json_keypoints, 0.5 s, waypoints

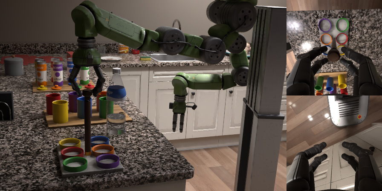R 246 -199 809, 0 0 -100, 12 99 0, 40, tips 18 -28 147, 18 28 146, -18 28 146, -18 -28 146. L 610 431 1157, 0 0 -100, 96 28 0, 35, tips 18 25 147, 18 -26 147, -18 -25 147, -18 25 147. Base. Camera 388 1614 1471, 3 -96 -26, -100 -4 3
{"right": {"points": [245.4, -198.7, 929.5, 242.1, -228.7, 809.6, 249.4, -169.5, 809.4], "thumb": [18.4, -27.6, 146.6], "index": [18.4, 28.1, 146.2], "middle": [-18.4, 28.1, 146.2], "ring": [-18.4, -28.1, 146.2]}, "left": {"points": [610.4, 431.4, 1276.6, 636.7, 438.9, 1156.6, 584.2, 423.8, 1156.6], "thumb": [18.1, 25.2, 146.7], "index": [18.4, -25.5, 146.7], "middle": [-18.4, -25.4, 146.8], "ring": [-18.4, 24.9, 146.7]}, "base": [0.0, 0.0, 0.000]}

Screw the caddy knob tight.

{"right": {"points": [245.2, -198.6, 929.6, 241.9, -228.7, 809.7, 249.2, -169.0, 809.5], "thumb": [18.4, -27.8, 146.7], "index": [18.4, 28.4, 146.3], "middle": [-18.4, 28.4, 146.3], "ring": [-18.4, -28.4, 146.3]}, "left": {"points": [611.0, 430.9, 1275.9, 613.9, 458.4, 1155.9, 606.6, 403.7, 1155.9], "thumb": [18.0, 25.1, 146.9], "index": [18.4, -25.5, 146.8], "middle": [-18.4, -25.5, 146.8], "ring": [-18.4, 25.0, 146.9]}, "base": [0.0, -0.3, 0.000]}
